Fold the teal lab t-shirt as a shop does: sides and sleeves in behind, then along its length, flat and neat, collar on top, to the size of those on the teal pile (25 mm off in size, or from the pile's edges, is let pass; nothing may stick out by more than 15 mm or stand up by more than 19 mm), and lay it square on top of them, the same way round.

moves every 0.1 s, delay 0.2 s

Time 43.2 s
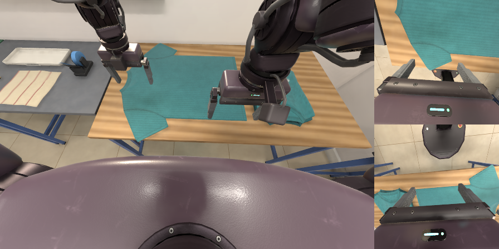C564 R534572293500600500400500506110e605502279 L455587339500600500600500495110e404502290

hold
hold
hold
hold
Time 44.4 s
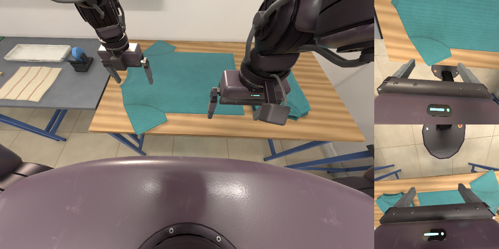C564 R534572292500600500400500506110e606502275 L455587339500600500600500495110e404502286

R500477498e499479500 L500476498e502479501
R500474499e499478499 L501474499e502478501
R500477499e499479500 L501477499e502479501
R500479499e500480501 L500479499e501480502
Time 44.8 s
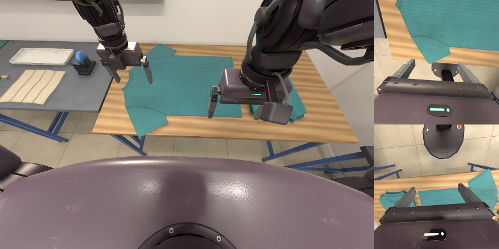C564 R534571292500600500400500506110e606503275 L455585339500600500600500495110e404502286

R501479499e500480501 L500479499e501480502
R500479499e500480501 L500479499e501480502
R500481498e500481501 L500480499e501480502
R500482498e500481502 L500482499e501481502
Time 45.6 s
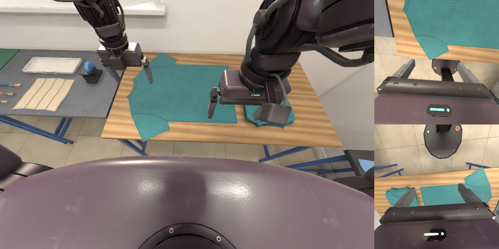C564 R533572292500600500400500506110e606502275 L455587339500600500600500495110e404502286

hold
hold
R502503500500502500500 L500501498500502500500
R504507503500504500495e502499497 L500505497500504500495
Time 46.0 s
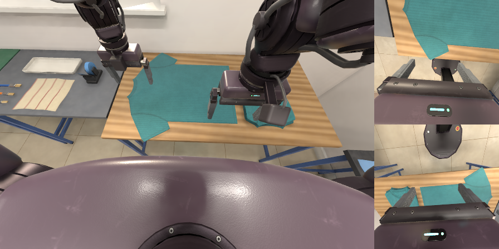C564 R533572292500600500400500506110e606502275 L455587339500600500600500495110e404501286

R507512506500507500500e503498494 L499510496500507500500
R509516509501509500490e504499495 L499513495500509500490
R511520511501511500500e504500495 L498516493500511500500
R513523513500513500485e503499494 L498519492501514500487
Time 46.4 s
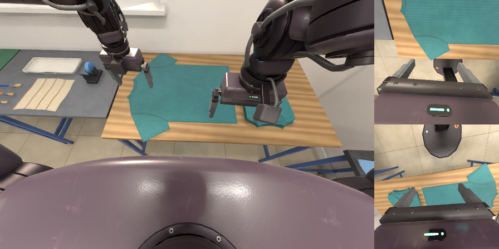C564 R536576294500600500401500514110e607502274 L455590338500600500599500487110e403502286

R514525515500515500500e501498495 L497521492501515500500
R514527516501516500494e502503501 L498522491500516500494e494512505
R515528516501516500500e504510507 L497523491500516500500e492517507
R515529516500516500494e505514510 L497523492500516500495e492519507
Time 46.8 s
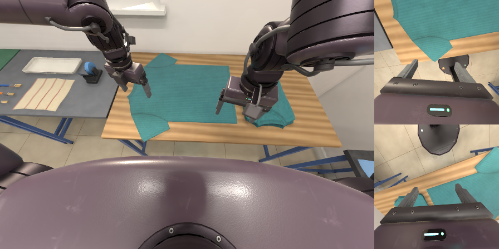C564 R542587301501600500406501534089e608501271 L454599335500600500594500466089e401505287

R515528516500516500500e505515510 L498523492500516500500e494516506
R515528516501516500495e505515510 L497524491500516500494e494515506
R515528516501516500500e504515510 L497523491500516500500e493518506
R515529516501517500494e503515509 L498523491500516500495e493519506
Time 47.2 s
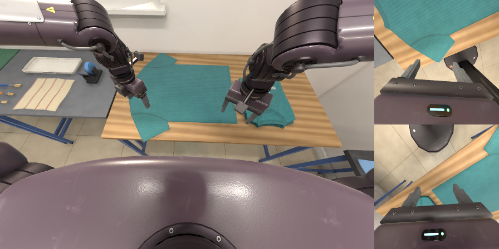C564 R548600309500600499417501556078e610507274 L453610331500600500582500443078e398512289

R515529516501517500500 L498523491500516500500e496516505
R515528516500516500495 L497523491501516500494e496515504
R515528516500516500500 L497523491501516500500e496518504
R515528516501516500494e503521509 L497523491500516500494e495520504
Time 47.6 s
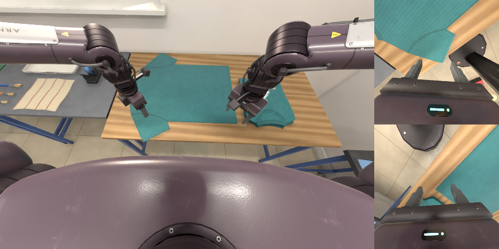C564 R555614316500600500435500576067e612514278 L451621328500600500566500425067e395520291

R515528516501516500500e505525508 L497523491500516500500e495521503
R515528516501516500494e505527508 L497522492500516500495e496521502
R515528516501516500500e502524508 L497523492500516500500e496520502
R515528516500516500495e500520508 L497523492500516500494e497519502
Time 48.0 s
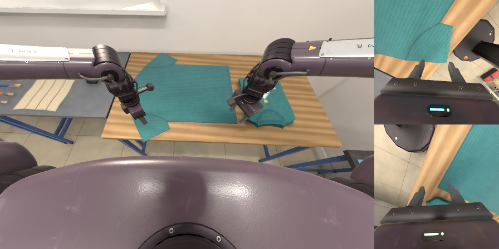C564 R562626324500600500455500589055e614522282 L450631325500600500545500411056e392529292

R515528516500516500500e500523507 L497523491500516500500e498516502
R515528516501516500495e500524507 L498523491501516500495e498516500
R515526515501515500500 L498522492501515500500e499517501
R513524514501514500496 L498520493500514500497e498517500
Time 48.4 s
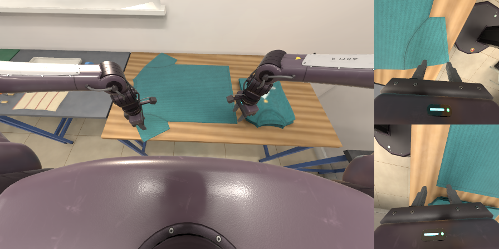C564 R568639331500600499479501598045e614533285 L449642321500600500521500402045e391537292

R511521512501512500500 L498517493500512500500
R509517510500510500500 L497514494500510500500
R507513507500508500500 L498510496500508500500
R504508504501505500500 L499507497501505500500
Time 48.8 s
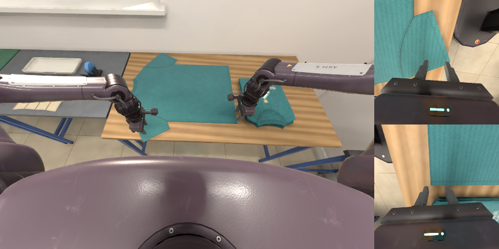C564 R574650337500600500499500600041e613540288 L448651318500600500501500400042e390543292

R502503501
L500500498
R500499499500500500500
hold
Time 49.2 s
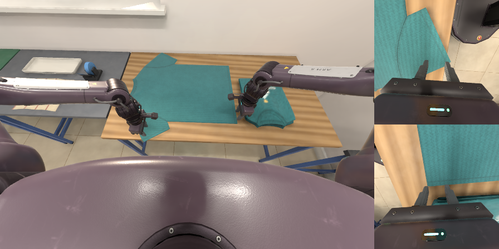C564 R576653339500600500505500600041e612542289 L447653318500600501494501400042e390545292

R500500499 L500500499
R500503499 L500503499
R501507498 L499507499
R501510498 L499510500499500500500
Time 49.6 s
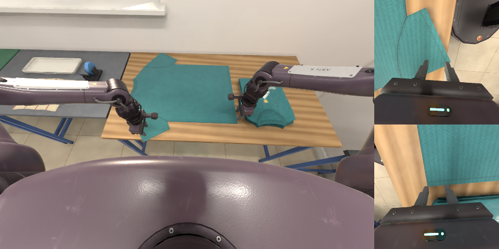C564 R576654339500600500505500600041e612542289 L447654318500600501495501400042e390545292

R501512498 L499512499
R500514498 L499513499
R500513498 L500513499
R500511498 L499511499500500499500e501510500
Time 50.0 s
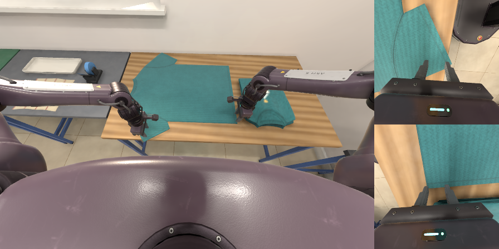C564 R576659339500600500505500600041e612545290 L447659318500600500495500400042e391547293

R501508498 L499508499e500511498
R500504498 L499505499e500508499
Le502504501
R500499499500500500497
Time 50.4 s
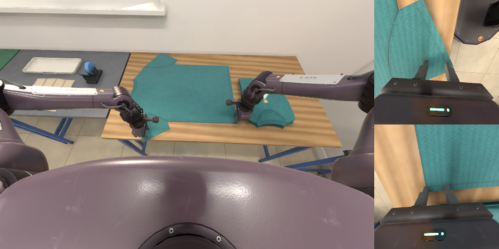C564 R576664338500600500505500600041e611547291 L446664318500600499495499400042e391551293

R500499499500500500509 L500499499500500500497
hold
L500499499500500500508
hold
hold
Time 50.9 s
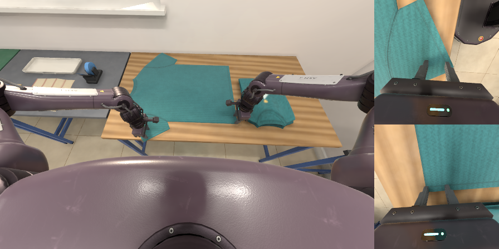C564 R576664338500600500505500600041e611548291 L446664318500600499495499400042e391552293

hold
hold
hold
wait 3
L500499498
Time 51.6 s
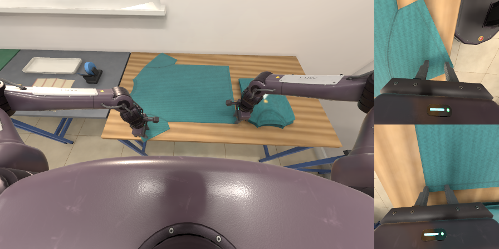C564 R576664338500600500505500600040e611548291 L446664318501600499495499400040e391552293

R500498499
hold
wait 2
R500501499 L500500499
L500501499
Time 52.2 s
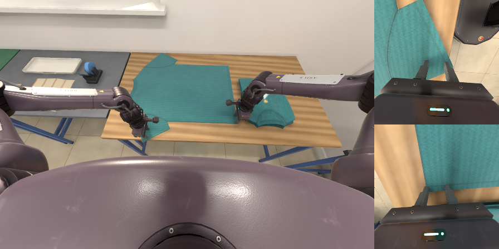C564 R576663338500600500505500600040e611547291 L447663318501600499495499400040e390552292

R500502499 L500502499
R501502499 L500502499
R501502499 L500502499
R500502499 L500502499
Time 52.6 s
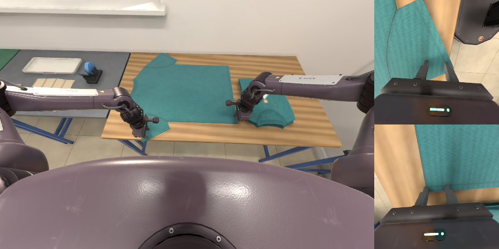C564 R576664338500600500505500600040e611548291 L447664318501600499495499400040e391552293

hold
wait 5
R500502498500500500495 L500501499500500500495
hold
hold
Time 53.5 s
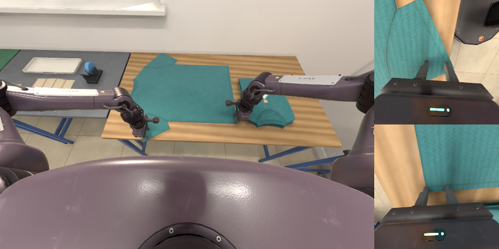C564 R576664339500600500505500600040e610548291 L447664318501600500495500400040e391552293

hold
R501502498
hold
R501502498499500500495 L500502499500500500495
hold
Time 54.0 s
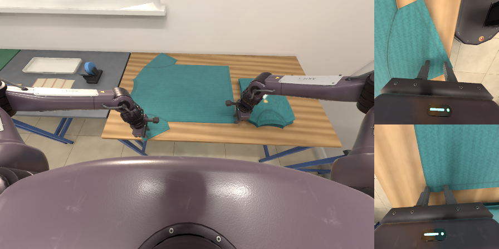C564 R576664339500600501505499600035e611548291 L447664318501600500495500400035e391552293

L500501499
hold
R500502498499500500495 L500501499500500500495
hold
hold
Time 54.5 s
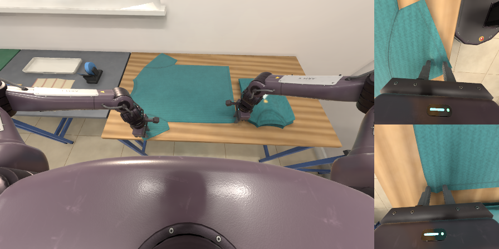C564 R576664339500600500505500600031e611548291 L447664318501600500495500400030e391552293

hold
L500502498
hold
hold
L500501499
hold
hold
L500502498
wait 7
L500501498
hold
L500502499
hold
hold
hold
hold
hold
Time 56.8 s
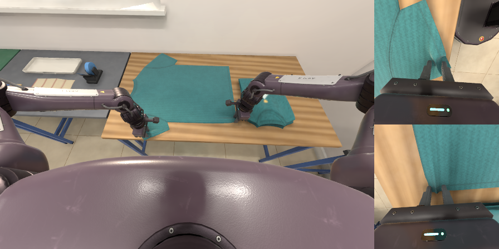C564 R576664339500600500505500600026e610548291 L447664318501600500495500400025e391552293

L500501498
hold
hold
L500502499
hold
hold
hold
hold
hold
hold
L500501498
hold
L500502499
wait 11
R501503498500500500495 L500501498500500500495
hold
R501502497499500500495 L500502499
hold
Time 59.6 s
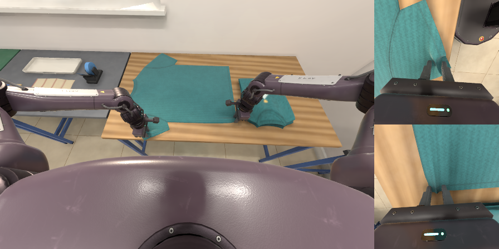C564 R576664339500600500505500600026e610548291 L447664318501600500495500400025e391552293

hold
R500502498500500500497
hold
hold
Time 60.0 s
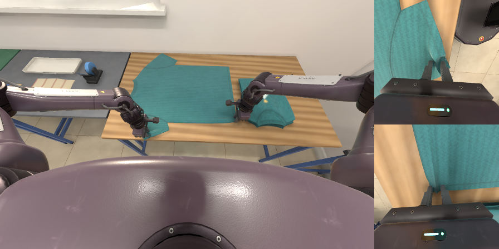C564 R576664339500600500505500600021e610548291 L447664318501600500495500400020e391552293

R500502498499500500497 L499502499500500500495
hold
L500501499499500500495
L500502499499500500497
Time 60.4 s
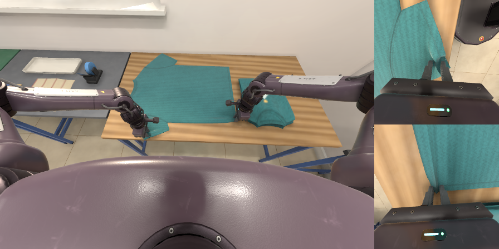C564 R576664339500600500506500600015e610548291 L447664318501600500495500400020e391552293

hold
hold
R501501498500500500495 L499502498500500501497
hold
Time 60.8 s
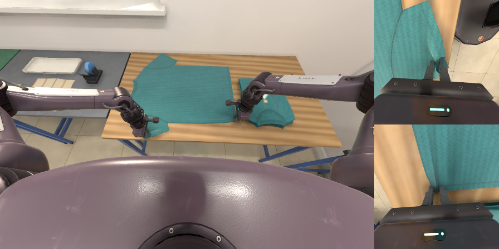C564 R576664339500600500506500600015e610548291 L447664318501600499494499400013e391552293

R500502498 L500501498500500500500
L499502498
hold
hold
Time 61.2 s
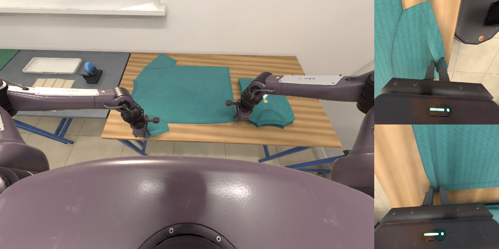C564 R576664339500600501506499600015e611548291 L447664318500600500494500400010e391552293

R501502498499500500495 L499502499500500500495
R501501498499500500495 L499502498500500500495
L499502498500500500495
R500502498
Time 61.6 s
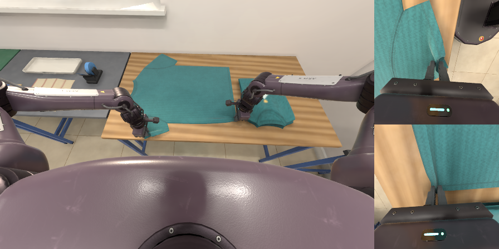C564 R576664339500600500506500600005e610548291 L447664318501600500494500400010e391552293

hold
R501502498500500500490
L500503499499500501490
hold
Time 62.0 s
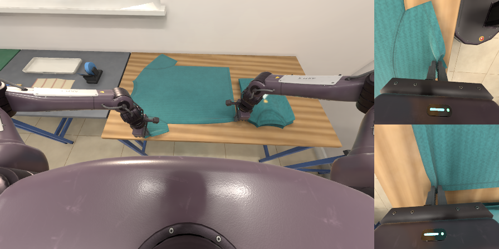C564 R576664339500600500506500600004e610548291 L447664318501600500494500400005e390552293

L500502499500500500500
hold
hold
R500501498
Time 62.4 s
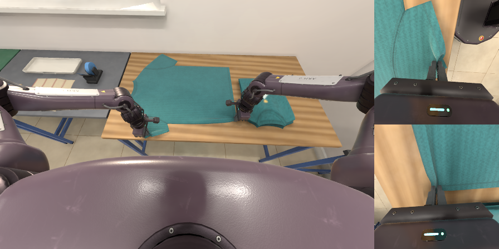C564 R576664339500600501506499600004e611548291 L447664318500600500494500400004e391552293

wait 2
R500499496 L499500497
R500497494 L499497495
R501494493 L500494493500499500500
R500491491499500500500 L500492491
R499492488 L499493489
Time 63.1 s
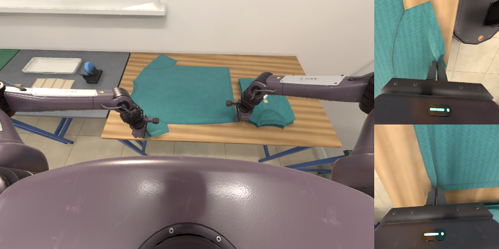C564 R576663337500600500505500600004e611548290 L447664316500600500494500400004e390552292

R499495487e506503494 L499495488
R500497487e507504492 L500496487
R500497487e506503493 L500497487
R500497487e506502493 L499498486
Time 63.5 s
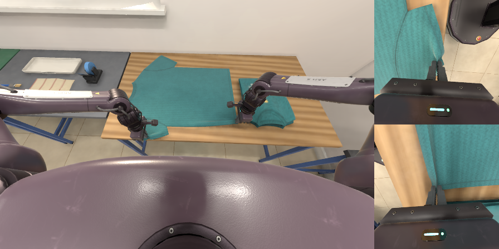C564 R576660333500600500506500600004e614546287 L446661312500600500495500400004e388551290

R500498485 L499498485
R499498485 L499498485
R499498485 L499498485
R499498484 L499499484
